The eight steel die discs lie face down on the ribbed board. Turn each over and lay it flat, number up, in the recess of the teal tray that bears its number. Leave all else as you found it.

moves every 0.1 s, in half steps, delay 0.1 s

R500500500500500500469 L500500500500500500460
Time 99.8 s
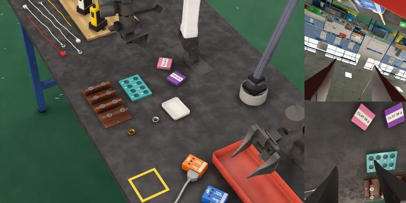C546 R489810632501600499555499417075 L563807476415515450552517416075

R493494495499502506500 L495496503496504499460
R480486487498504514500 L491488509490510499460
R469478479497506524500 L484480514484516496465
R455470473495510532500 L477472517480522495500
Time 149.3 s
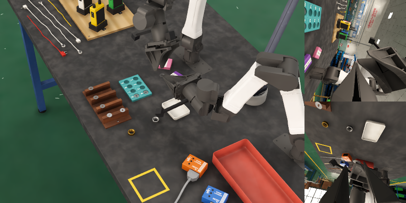C546 R507795576518581445566531568034 L508802570454499589482402489000

R497494518477556495500 L504486499590506327500
R504496515477558495500 L510496501588506323500
R507498507479558495500 L516498504591508321500
R512500500479558495500 L516498504591508321500
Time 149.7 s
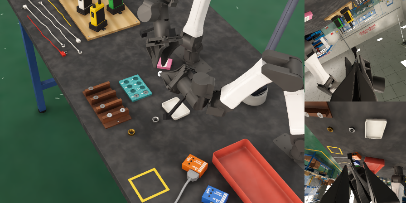C546 R507795580508575435580534549034 L507799570453497588427445459000

R516498488477558495500 L514506504591510319500
R513496480477558495500 L512520504589510317500
R506492473475558492500 L512524504584510324500
R499488467475558492500 L512518504576510339500
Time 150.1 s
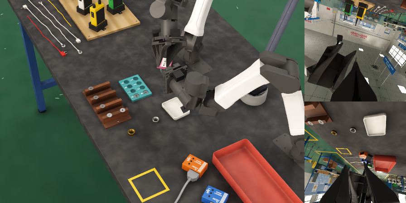C546 R511795580495570429590535528034 L507797570453495588413522455000

R495488465475558492500 L508506503566508366500
R493490467477556493500 L504496501554506391500
R492498469481550493500 L500494500542504417500
R492504471485542494500 L498492498531504440500
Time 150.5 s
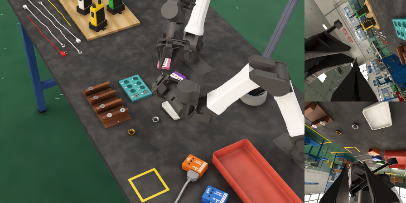C546 R513795576482564426594533506034 L508800570453498588447581474000

R492492471486530496500 L496492497522502459500
R494480471488518498500 L495494495516502474500
R493480477490510501500
R494478483 L493498495507502491500
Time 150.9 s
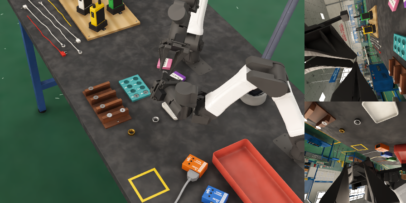C546 R513794573473561425595531490034 L509799571454499589469594485000

hold
hold
hold
R497480490493504503500
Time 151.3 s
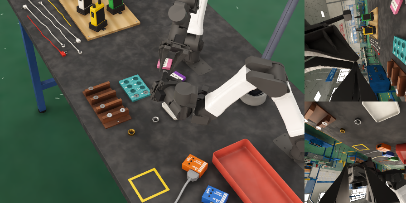C546 R513794572471560426594531489034 L509799571454498589473595487000

R499482492495506503500
R499482492495506505500
R499482492495508505500
hold
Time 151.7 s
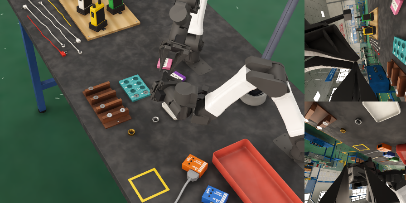C546 R513794572470560426594532488034 L509799571454498589473595488000

hold
R495482491493506503500
hold
hold
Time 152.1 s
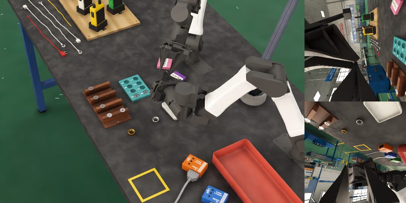C546 R513794572468560427593533486034 L509799571454498589473595488000

hold
R499482490494504501500
R499482490494506501500
hold
R499482492493508503500
hold
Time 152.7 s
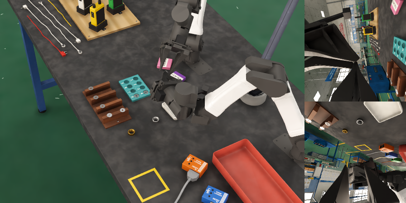C546 R513794572467560427593533485034 L509799571454498589473595488000

hold
hold
R497484492494504501500
R497484490492502499500
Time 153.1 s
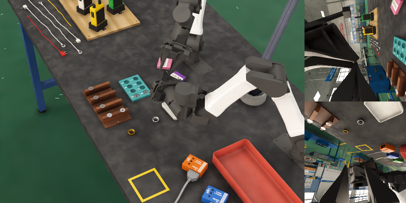C546 R513794572465560428593534483034 L509799571454498589473595488000

hold
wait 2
R499484490492502499482
hold
hold
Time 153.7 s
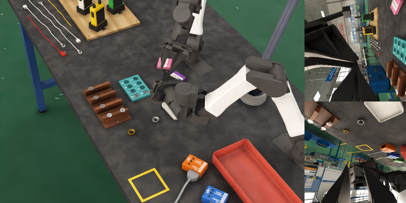C546 R513794572465560428593533482020 L509799571454498589473595488000

hold
hold
R499484490494502499497
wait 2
L493502495502500502516
hold
L494500497502502502500
R497486492
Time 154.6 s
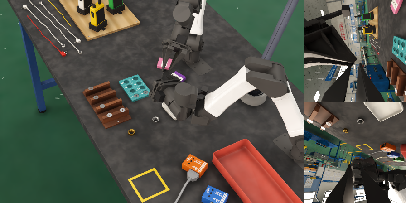C546 R513793572465560428593533482018 L509799570453498588473596488016

R499490496
R502506516500498498500
R504526539507498497500
R501538561505506493500
R494552580506516489500
R482558582502526484500
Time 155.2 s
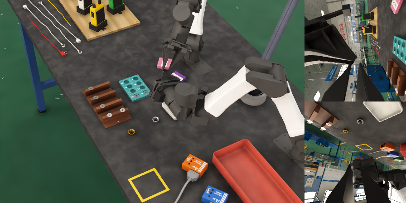C546 R513794574465559427593532481018 L509799570454498589473595488016

R471560575497534479500
R460560565491538478500
R455562556489540478500
R452560552487540480500
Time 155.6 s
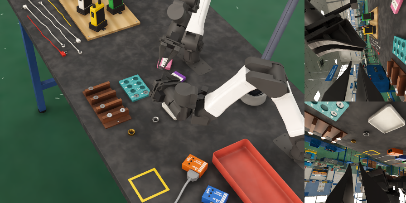C546 R508801586458561433591527468018 L509799570454498589473595488016

R449558545486540484500
R447560543486540484500
R446564541486540484500
R444566540488540484500
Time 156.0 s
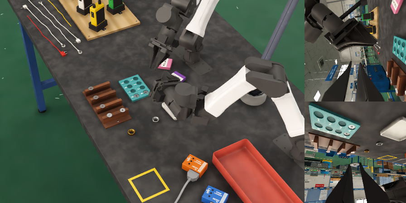C546 R502809594451564440585520451018 L509799570454498589473595488016

R442570538488542482500
R440572536488542482500
R442574536488544482500
R446570537490548484500
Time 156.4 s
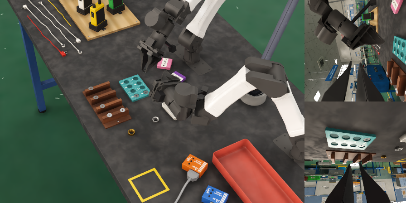C546 R493821603444568452573511432018 L509799570454498589473595488016

R455566534490550486500
R464558525492550487500
R471548518494550489500
R473528506493544491500
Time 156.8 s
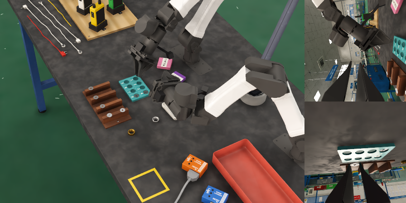C546 R487831608442572463558504418018 L509799570454498589473595488016

R470508496492536497500
R475498490
R477488491493518503500
hold
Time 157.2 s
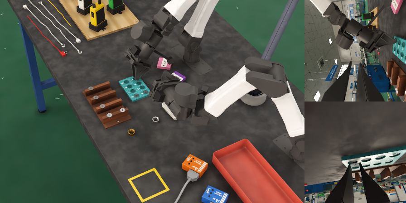C546 R485836610441576472544501410018 L509799570454498589473595488016

hold
hold
hold
R488484500499502506500
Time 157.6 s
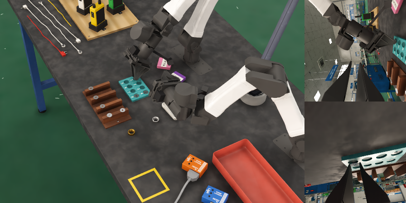C546 R484836610440575473540500408018 L509799570454498589473595488016

R489484508503500507500
R490484511
hold
hold
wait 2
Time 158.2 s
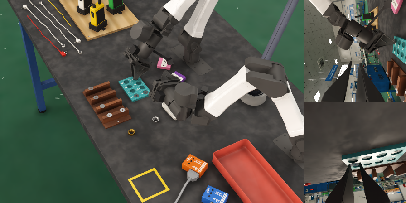C546 R484835610439575473540500409018 L509799570454498589473595488016

hold
R495492509502502500500
R496496512502504500500
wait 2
R497494508502502500500
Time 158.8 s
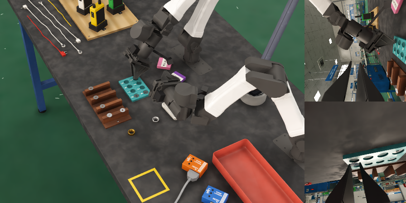C546 R484835611439575474540501408018 L509799570454498589473595488016

hold
hold
R499494506500504498500
R500494502498506498500
R500494502
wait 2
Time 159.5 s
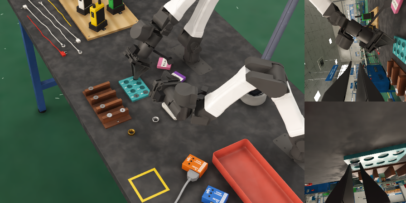C546 R484835611440576474539500408018 L509799570454498589473595488016

R496492501498504500508
hold
R498490502 L496502499500502502500
R502474502500504498500 L500510502494500511500
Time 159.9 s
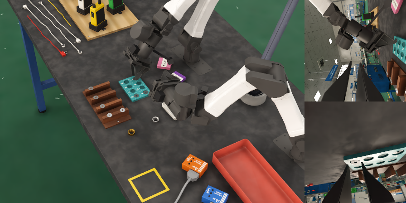C546 R484835611440576474539500408026 L509799570454498589473595488016

R504454499 L501518504484498524500
R497424479 L503520505467496558500
R485402453499502504518 L502518502448496593500
R475406420499500506500 L504512503433496624500
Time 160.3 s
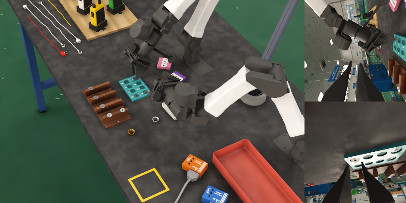C546 R485833611441577475539500408026 L509800571454498589466593484016

R473426391499496504500 L503498505422496644500
R472456377500496500500 L501486504418498658500
R469478366498496500500 L498484502415498665500
R464488359495496503500 L496492497413496665500
